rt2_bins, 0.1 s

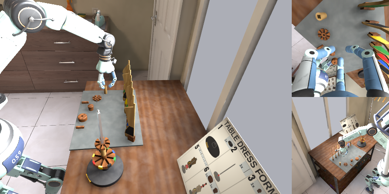R 401 347 139, -5 -10 -99, 56 -83 5, 32, tips 0 -24 146, 20 12 146, -20 12 146. Base. Camera 554 -508 717, 8 79 -61, 100 -4 7

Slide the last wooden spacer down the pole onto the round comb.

0 124 145 120 132 126 141 198 128 128 128 128 128 128 128 128 128 128 128 128
